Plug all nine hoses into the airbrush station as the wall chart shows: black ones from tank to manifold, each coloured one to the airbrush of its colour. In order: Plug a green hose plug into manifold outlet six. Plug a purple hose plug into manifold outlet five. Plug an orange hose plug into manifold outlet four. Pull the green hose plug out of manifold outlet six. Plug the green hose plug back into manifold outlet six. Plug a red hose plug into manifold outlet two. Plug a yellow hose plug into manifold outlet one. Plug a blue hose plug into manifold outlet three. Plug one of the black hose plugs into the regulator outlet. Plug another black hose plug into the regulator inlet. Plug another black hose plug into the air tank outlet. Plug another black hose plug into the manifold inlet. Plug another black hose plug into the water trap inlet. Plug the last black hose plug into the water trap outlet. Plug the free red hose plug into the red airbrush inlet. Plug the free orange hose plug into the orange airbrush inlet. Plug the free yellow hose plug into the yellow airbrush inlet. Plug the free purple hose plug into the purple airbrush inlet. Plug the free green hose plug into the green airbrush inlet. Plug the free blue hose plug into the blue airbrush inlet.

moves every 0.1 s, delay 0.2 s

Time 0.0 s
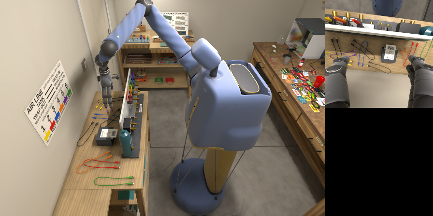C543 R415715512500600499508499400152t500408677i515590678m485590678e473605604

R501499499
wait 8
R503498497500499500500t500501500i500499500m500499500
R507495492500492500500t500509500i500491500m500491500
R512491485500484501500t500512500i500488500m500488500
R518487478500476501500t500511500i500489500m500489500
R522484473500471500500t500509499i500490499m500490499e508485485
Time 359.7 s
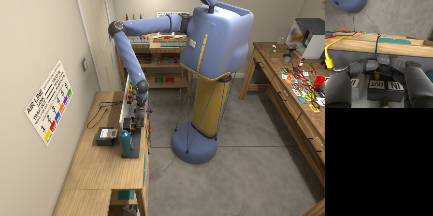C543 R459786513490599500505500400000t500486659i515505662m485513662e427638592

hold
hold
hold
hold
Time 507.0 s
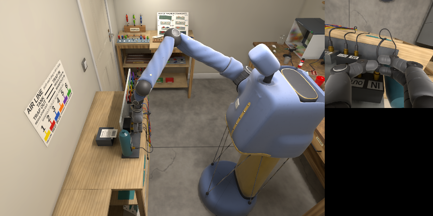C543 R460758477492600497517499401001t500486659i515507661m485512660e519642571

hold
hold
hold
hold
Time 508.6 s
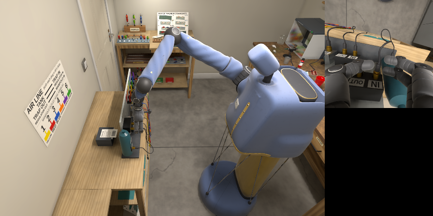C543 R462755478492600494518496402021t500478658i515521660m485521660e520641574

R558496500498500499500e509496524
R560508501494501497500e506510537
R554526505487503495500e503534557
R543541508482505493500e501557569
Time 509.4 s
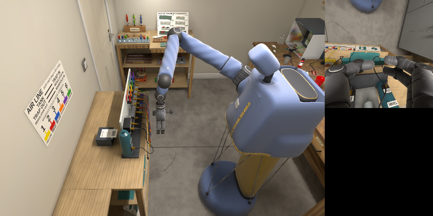C543 R499769482499595468506468405021t500478659i515521660m485521660e525655607

R507550509478520488500e527571555
R506548510479519487500e531573552
R505547511480519486500e533571546
R505546511480519486500e535567539
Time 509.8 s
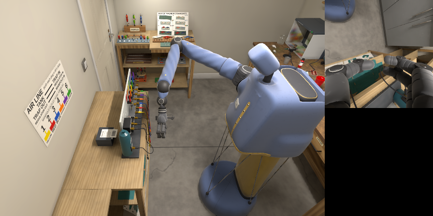C543 R502790485502581441474444421020t500478659i515521660m485521660e532684632

R504545511481519486500e536562534
R502544511482519487500e536560528
R502545512482519488500e536558523
R501544513482519489500e536553520
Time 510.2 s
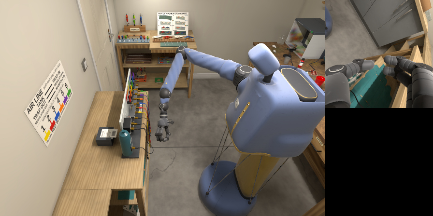C543 R503808490500563422444436448020t500478659i515521660m485521660e544710648

R500545514483519490500e534551515
R499544515484520491500e533550511
R499544515484520492500e532549508
R498544516485520493500e530548504
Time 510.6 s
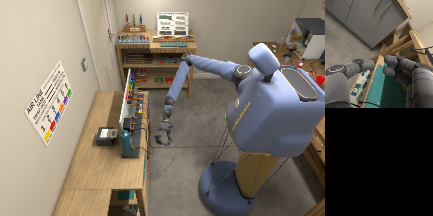C543 R503826495487545411423439480020t500478659i515521660m485521660e557731656

R497542516485520494500e528549499
R496542517486521495500e527549496
R496543517486521495500e527551492
R495542517486522496500e526553487
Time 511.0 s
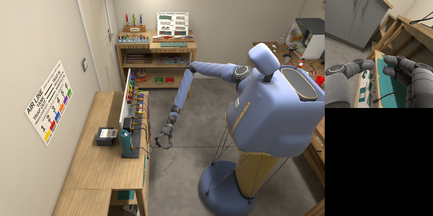C543 R500843501467529410416448514020t500478659i515521660m485521660e568750657

R495542518487522497500e526554483
R494542517487523498500e526557478
R494544518487525499500e527561472
R494544517487526499500e528563465
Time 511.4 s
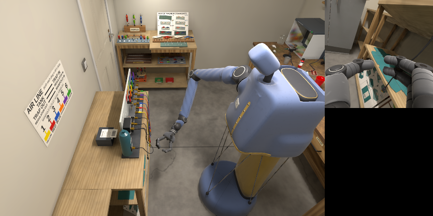C543 R497857508446517417420458543020t500478659i515521660m485521660e578770653

R492546516486527499500e531567456
R491548515486530499500e532570446
R490548513487531499500e532570437
R489545511487532498500e531565430
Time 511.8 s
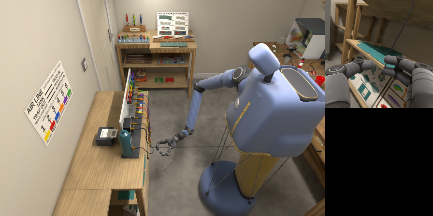C543 R491877516419504441442474578020t500478659i515521660m485521660e589794641

R488541507488530498500e527557427
R489535503489527497500e520547430
R490527501492522497500
R493520499494517498500
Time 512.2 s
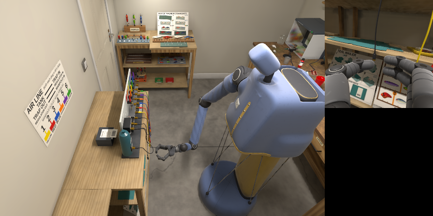C543 R486893521404499473473490596020t500478659i515521660m485521660e601819615

R496511499497511499500
R500505499
R500501501500502499500
hold
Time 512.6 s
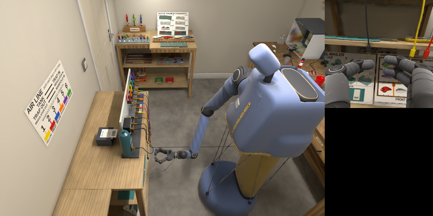C543 R482902522400500496496500600020t500478659i515521660m485521660e605830596

R501499499t500499500i500501500m500501500
R498494494t500497500i500503500m500503500
R493487487501500499500
R486482481502500498500
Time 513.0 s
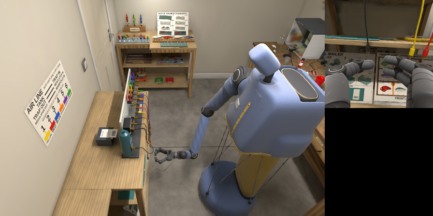C543 R482903522400501497497500600021t500477659i515521660m485521660e606830596

R480480479503500497500e483496496
R476485482e481496494
R475490489501500499500e482497493
R479496495501500499500e487498494
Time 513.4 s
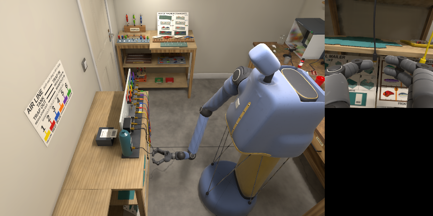C543 R477897515400504497497498600026t500475659i515524660m485523660e602829594

R484498499e491498496
R491499500e494498498
R497499500
hold
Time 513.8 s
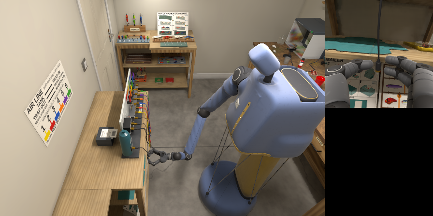C543 R468895512400505497497496600026t500475659i515524660m485523660e596828591

hold
R498499499500500497500
R497499499500500495500
R497498499
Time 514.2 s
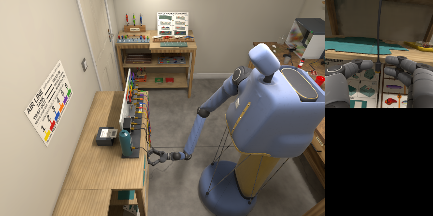C543 R467895512400506497497496600026t500475659i515524660m485523660e595828591

hold
Ri500500502
hold
Rt500505500i500497502m500496500
R499498500m500495500
Ri500496501
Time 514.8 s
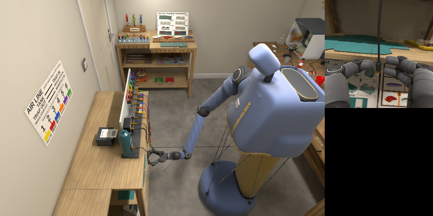C543 R466895512400509498497497600026t500475658i515524659m485523660e595827593

Rt500503500i500496501m500495500
Rt500502500i500496501m500495500
R499499499t500502500i500496501m500495500
Rt500503500i500496501m500495500
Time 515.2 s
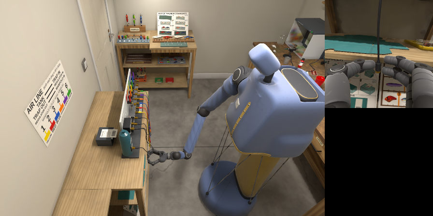C543 R467895512400509498497497600016t500480658i515520659m485518660e595827593

Rt500503500i500496501m500495500
Rt500504500i500496501m500495500
Rt500499500i500496501m500501500
Rt500498500i500496501m500501500
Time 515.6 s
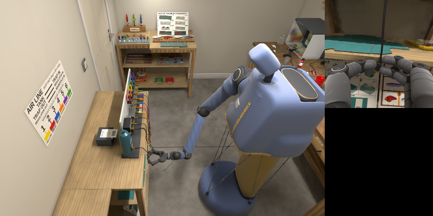C543 R467895512400509498497497600009t500483659i515516659m485513660e595827593

Ri500495500m500501499
hold
Ri500496501
Ri500496501
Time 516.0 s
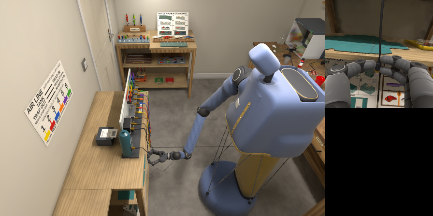C543 R467895512400510497497497600009t500481659i515512660m485513661e595827593

Rt500502500i500501501
Rt500504498i500500499m500498499
Rt500505498i500499499m500497499
hold
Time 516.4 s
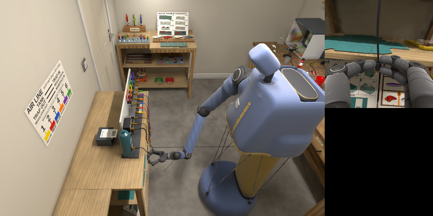C543 R467895512400510497497497600008t500481659i515510660m485513660e595827593

R502496500t500506497i500496499m500495498
R511492500t500511494i500492496m500491495
R522486499t500517490i500487493m500486492
R533476498502495500500t500517490i500486492m500485492e511490533
